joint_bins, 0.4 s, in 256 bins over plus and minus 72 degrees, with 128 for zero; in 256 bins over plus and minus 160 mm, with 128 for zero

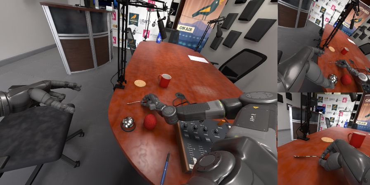R joints 28 96 -52 128 159 49 -32, 484 -412 19, 63 20 -75, 69 -59 42, 0, tips 18 37 124, 17 56 124, 6 45 62, -10 43 55, -22 42 51. L joints 68 23 -36 111 75 -66 68, 483 -61 229, -34 -83 -44, -93 36 4, 96, tips 15 11 123, 24 -104 125, 6 -104 125, -10 -40 66, -21 -39 60. Torso joints 148. Camera 175 -58 483, 55 -54 -64, -61 -78 13

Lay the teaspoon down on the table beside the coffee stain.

128 128 128 128 128 128 128 50 126 118 128 127 138 129 128 127 134 128 126 134 128 126 133 128 128 128 128 128 128 128 255 128 128 128 128 128 128 128 128 128 128 128 128 128 128 128 128
